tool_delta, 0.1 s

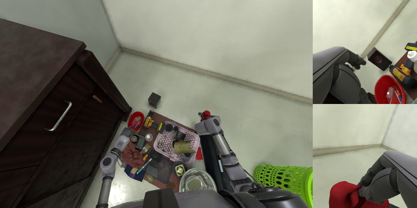R 426 802 201, 21 89 40, 96 -27 9, 0, tips 14 39 124, 21 50 126, 5 49 126, -11 47 122, -28 49 109. L -208 824 54, -1 91 42, -52 36 -77, 96, tips 15 12 123, 26 -105 124, 5 -106 125, -16 -106 122, -40 -102 103. Base. Head -9 69. Camera 1104, 0 93 36, 100 0 0

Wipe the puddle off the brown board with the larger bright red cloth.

R498499500500500500501t508540477i498475487m500489493r500500500l500500500 L500502499 B453542500 E500500
